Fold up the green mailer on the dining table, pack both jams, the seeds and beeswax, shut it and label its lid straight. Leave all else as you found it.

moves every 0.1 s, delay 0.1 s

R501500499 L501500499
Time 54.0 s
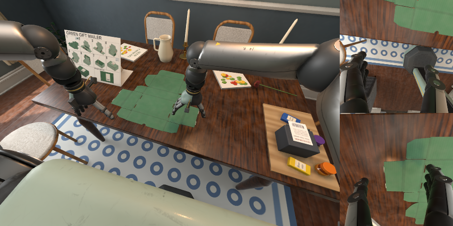C554 R522632350500600500404500527126t500425645i523574647m500574647r477574647e576539305 L415616338500600500597500474126t500576645i523426647m500426647r477426647e371515286 E515553

R501498499 L501498499
R500493499e499492500 L500493498e501492501
R500486498e499485500 L500486498e501484501
R500479498e499479500 L501479499e501479501
R501475498e499477500 L501474499e501477499
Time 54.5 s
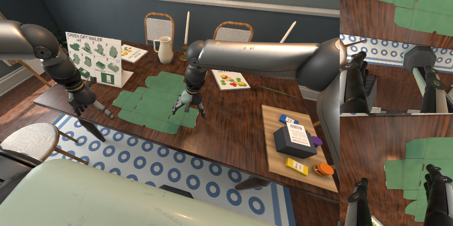C554 R522632349500600500404500527126t500425645i523574647m500574647r477574647e576539305 L415616338500600500597500474126t500576645i523426647m500426647r477426647e371516286 E515553

R501477499e499478500 L501476499e501477500
R501480499e499479500 L500479498e501478501
R501481499e498479500 L500481498e501478502
R501480499e498478500 L501480499e501477502
R500480499e498479500 L501480499e501478502
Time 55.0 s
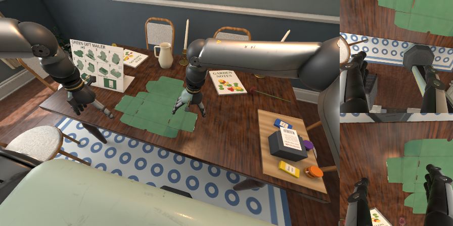C554 R522631349500600500404500527126t500425645i523574647m500574647r477574647e576539305 L415615338500600500597500474126t500576645i523426647m500426647r477426647e371516285 E515553

R500478499e499478500 L501478499e501477501
R501480498e499479500 L500479498e501478501
R501481498e499479500 L500481498e501478501
R501485499e498482501 L501485499e501481503
R501492499e498489501 L501492499e501488504
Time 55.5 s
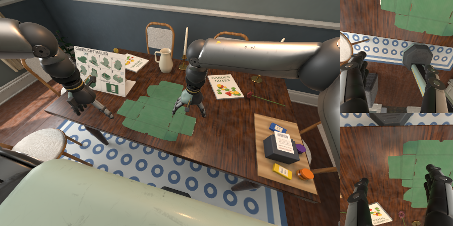C554 R522631349500600500404500527126t500425645i523574647m500574647r477574647e576539305 L415615338500600500597500474126t500576645i523426647m500426647r477426647e371516285 E515553

hold
hold
hold
hold
hold
B499503500
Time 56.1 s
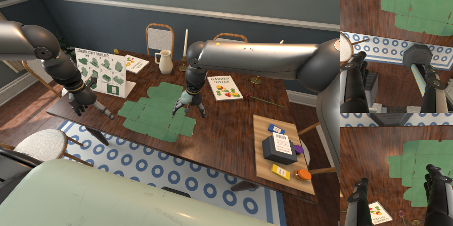C554 R522632349500600500404500527126t500425645i523574647m500574647r477574647e576539305 L415616338500600500597500474126t500576645i523426647m500426647r477426647e371515286 E515553

B498510499
B496520497
B494529496
B493538495
B492545494
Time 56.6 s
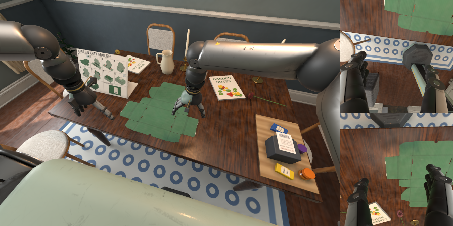C554 R521632349500600500404500527126t500425645i523574647m500574647r477574647e574539305 L415616338500600500597500474126t500576645i523426647m500426647r477426647e370515286 E515553

L499501499 B490551493
B489554492
B489557492
B489558492
B489557492
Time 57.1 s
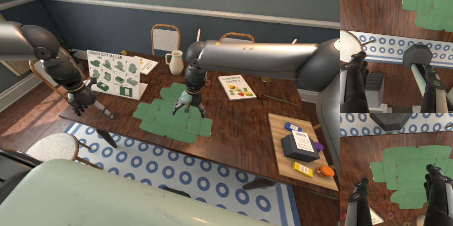C554 R522632350500600500404500527126t500425645i523574647m500574647r477574647e575539305 L415616338500600500597500474126t500576645i523426647m500426647r477426647e371515286 E515553

R500501499 B490553493
B491548493
B492542494
B493534495
B495525497
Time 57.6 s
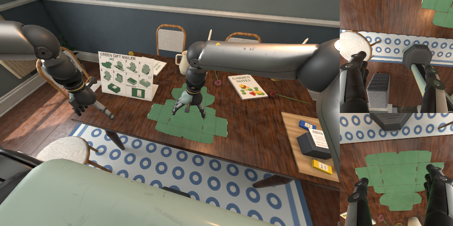C554 R522632350500600500404501527126t500425645i523574647m500574647r477574647e576539305 L416616338500600500597500474126t500576645i523426647m500426647r477426647e372515286 E515553

B497516498
hold
hold
hold
hold
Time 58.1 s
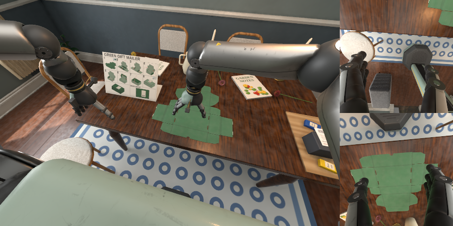C554 R522632349500600500404500527126t500425645i523574647m500574647r477574647e577539305 L416616338500600500597500474126t500576645i523426647m500426647r477426647e372515286 E515553

hold
hold
hold
hold
hold
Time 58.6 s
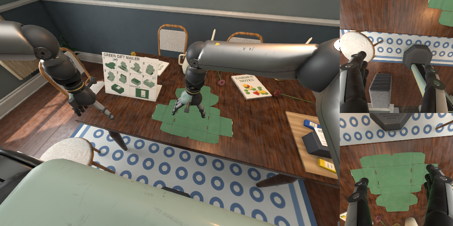C554 R522632349500600500404500527126t500425645i523574647m500574647r477574647e576539305 L415616338500600500597500474126t500576645i523426647m500426647r477426647e371515286 E515553

E492501
E472503
E450506
E439507
E452506
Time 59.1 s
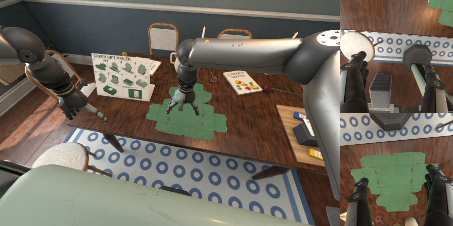C554 R510632351500600500402500517126t500425645i523574647m500574647r477574647e568539312 L406616330500600500599500483126t500576645i523426647m500426647r477426647e367515274 E510554

hold
hold
hold
hold
hold
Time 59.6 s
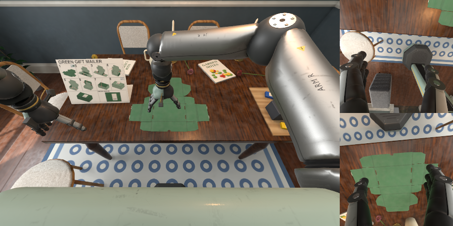C556 R491632352500600500400500501126t500425645i523574647m500574647r477574647e554538323 L391616313500600500600500500126t500576645i523426647m500426647r477426647e362515252 E500555

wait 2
L501500499500499500500
L500501500501497500500
L498502500502494499500
L497503501502490499500
L496504503503487499500
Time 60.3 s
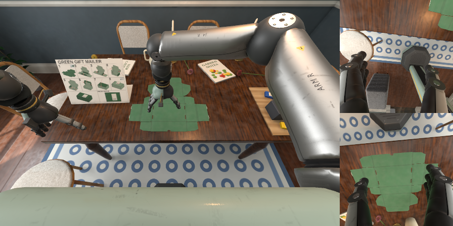C556 R491632352500600500400500501126t500425645i523574647m500574647r477574647e554538323 L390616314501600502600499507126t500576645i523426647m500426647r477426647e361516250 E500555

L495505504504483498500
L495506505504479497500
L495507506504476496500
L495509508504474495500
L495511509505471494500
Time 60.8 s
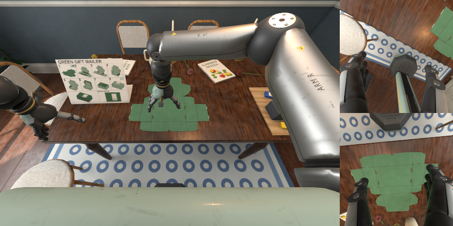C556 R491632352500600500400500501126t500425645i523574647m500574647r477574647e554538323 L387619318505599510589491544126t500576645i523426647m500426647r477426647e357523246 E500555

L497513509504469493500
L499514511504467492500e492528494
L502515513504466491500e492533495
L505517515503465490500e494532500
L508518516502465489500e496532504
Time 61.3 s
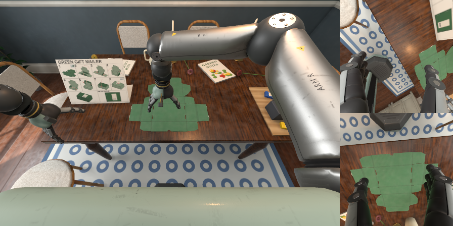C556 R491632352500600500400500501126t500425645i523574647m500574647r477574647e554538324 L386627325511597522545475586126t500576645i523426647m500426647r477426647e353537242 E500555

L511519518501465487500e496536505
L515518520501465487500
L519517522500465487500
L523517523499466486500e502534517
L526515525499468486500e504530519
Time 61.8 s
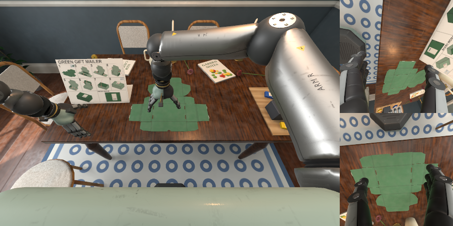C556 R491632352500600500400500501126t500425645i523574647m500574647r477574647e554538324 L393637336517593532476473593126t500576645i523426647m500426647r477426647e352555246 E500555

L528512526499470487500e506526523
L530511525498471487500e508524526
L530508525498472488500e509520527
L531506524498474488500e511518528
L531504523499476489500e512515528
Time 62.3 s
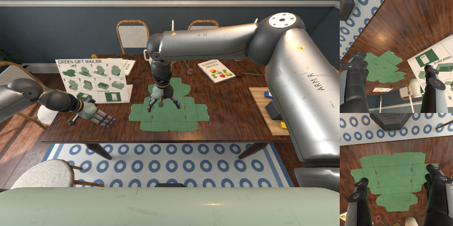C556 R491632352500600500400500501126t500425645i523574647m500574647r477574647e554538323 L408643351520590539425489565126t500576645i523426647m500426647r477426647e356569259 E500555

L530502522499478490500e512509528
L528500521499480491500e513507528
L526499519499482492500e513506526
L525499516499484493500e512504524
L522497514500486494500e511501521
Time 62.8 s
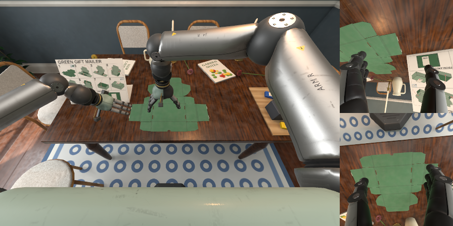C556 R490632352500600500400500501126t500425645i523574647m500574647r477574647e554538323 L423644363519587545405506531126t500576645i523426647m500426647r477426647e362575273 E500555

L519497512500488495500e510499519
L516497510500490496500e510500517
L513497508500492497500e508499514
L510498506500494497500e506499510
L506498504501496498500e504500506
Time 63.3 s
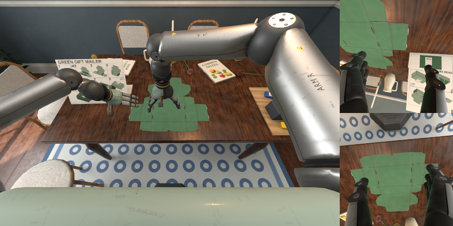C556 R490632352500600500400500501126t500425645i523574647m500574647r477574647e554538323 L432642370518586548402514511126t500576645i523426647m500426647r477426647e367575283 E500555

L504499501e503500504
hold
L501500499500500500500
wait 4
L502500498
hold
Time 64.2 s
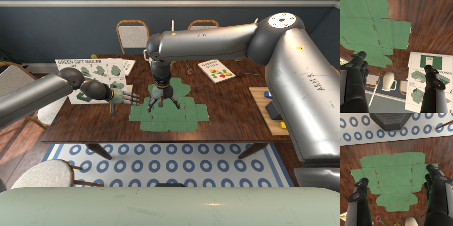C556 R490632352500600500400500501126t500425645i523574647m500574647r477574647e554538323 L433642371518586549402515509126t500576645i523426647m500426647r477426647e368574284 E500555

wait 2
Lt500491504i500505502m500505502r500505502
Lt500459511i500518507m500518507r500523508
Lt500425506i500542510m500542510r500547510
Lt500401488i500552508m500552508r500560506
Lt500416478i500550503m500550503r500543503
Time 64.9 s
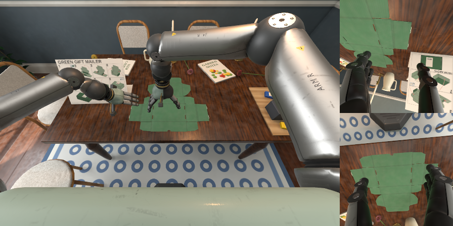C556 R490632352500600500400500501126t500425645i523574647m500574647r477574647e554538323 L433642371518586549402515509089t500548654i523441653m500441653r477444653e368575284 E500555

Li500531500m500531500
Lr500507500
Li500508499m500515498r500507499
Lt500484488i500504499m500518498
Rt500509504i500495502m500495502r500495502
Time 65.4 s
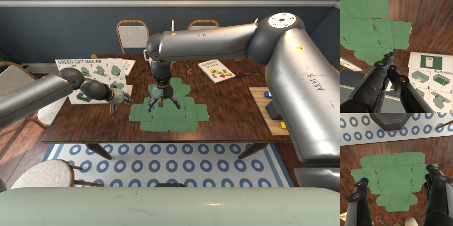C556 R490632352500600500400500501126t500425645i523574647m500574647r477574647e554538323 L433642371518586549402515509000t500481644i523488656m500470658r477486656e368575284 E500555

Rt500536510i500477508m500477508r500477508 Lt500485488m500516499
Rt500569508i500454510m500454510r500454510 Lt500485487
Rt500594491i500441506m500441506r500441506 Lm500518499
Rt500588477i500458503m500458503r500458503 Lt500485487m500518499
Rt500561476 Lt500484486m500517499
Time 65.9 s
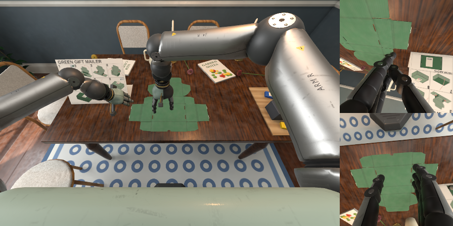C556 R490632352500600500400500501044t500476656i523537657m500537657r477537657e554538323 L433642371518586549402515509000t500482644i523491656m500470658r477491656e368575284 E500555

Lt500484485m500515499
Ri500492499r500492499 Lt500482483m500509499
Rt500518487i500494499m500487499r500494499 Lt500483484m500514499
R512505509503499502500t500515489e509494499 L502503505t500484484
R527511523506499504500t500515488m500486499e525495499 L504506515m500509500
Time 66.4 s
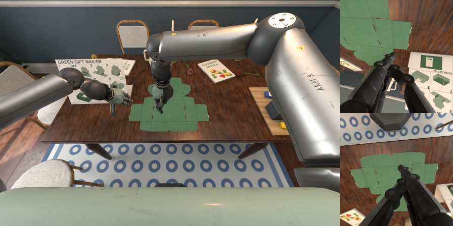C556 R490632352500600500400500501000t500520643i523511656m500531658r477511656e554538323 L433642371518586549402515509000t500483643i523491656m500470658r477491656e368575284 E500555

R537513531508499506500t500514488e536502499 L505508520t500485485
R539515532509498506500t500515486m500487499e541510498 L506509522t500485485m500507500
R538515532509498506500m500486499 L505509521t500486485m500513499
R537514531509498506500t500514487m500487500 L504508520t500487487m500513499
R536514531509499506500t500514487 L503507520t500486486
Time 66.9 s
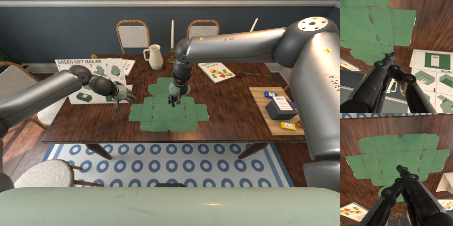C556 R508639368491599514400491497000t500521642i523509656m500532658r477509656e572540322 L435646381518586549402515509000t500482640i523491656m500469658r477491656e374577291 E500555

R538514532509499506500t500515485 L504508521t500484486m500508500
R538515532509498506500t500516484m500488500 L505508521t500485487m500508500
R538515533509498506500m500487500 L504509521t500485488
R538515532509498506500t500513487m500487500 L504508521m500506500
R536514532509499506500t500512488m500488500e520513492 L504508520m500511499
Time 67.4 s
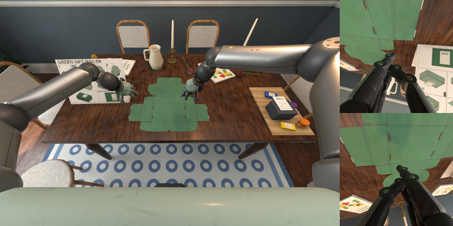C556 R528646387480594529402481492000t500521640i523509656m500534658r477509656e590548317 L437650394518586549402515509000t500483640i523491656m500470658r477491656e381580298 E500555

R536514531509499506500t500512488e515515494 L504508520t500487489
R536514532510498506500t500512489m500490500e512518495 L503508521t500486488
R537515532510498506500t500512489 L504508521t500483486m500508499
R537515532509499505500m500491500 L504509520t500486489m500508498
R526510522507499504500t500511490m500491500 L503505514t500485488
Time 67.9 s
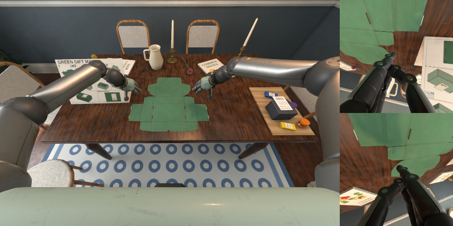C556 R548654405469585543405473485000t500520640i523509656m500533658r477509656e599557313 L438655406517586549402515509000t500483641i523491656m500470658r477491656e391581305 E500555

R510504507m500492500 L501502505t500486490m500506498
Rm500492499 L499500499t500486488m500512498
Rt500511490 Lt500491493m500516497
R499500499m500492499 L499500498500499500500t500492492m500514499
Rt500512489m500490499 Lt500491491m500517498
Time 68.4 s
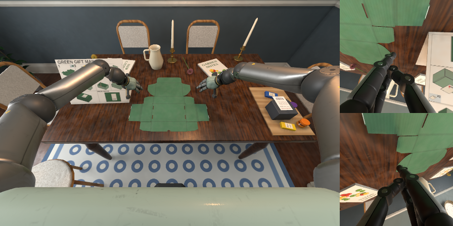C556 R554656411465581547406470482000t500520639i523509656m500532658r477509656e600561312 L439656409517585549402515509000t500477637i523491656m500469656r477491656e395581308 E500555

R500506499t500511490 L501505499m500512500
R499520499m500490499 L500519499
R498533499499500500500 L499533498t500492492m500512500
R498538499t500509493 L500538498m500515499
R499533499t500510492m500489499 L500533499500499500500t500491492m500514499
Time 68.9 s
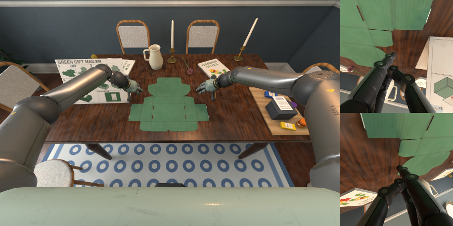C556 R554664411465581547406470482000t500522638i523509656m500531657r477509656e596567313 L439664409517586549401515508000t500478637i523491656m500468657r477491656e397585308 E500555

R500518499t500509492 L500518498t500491492m500513499
Rt500510491m500490499 L500505498500500500500t500489491m500513498
Rt500508492m500488499 Lt500490491
R500500498t500510491m500490500 Lt500491493m500513498
Rt500509491m500488499 Lt500491492m500512499
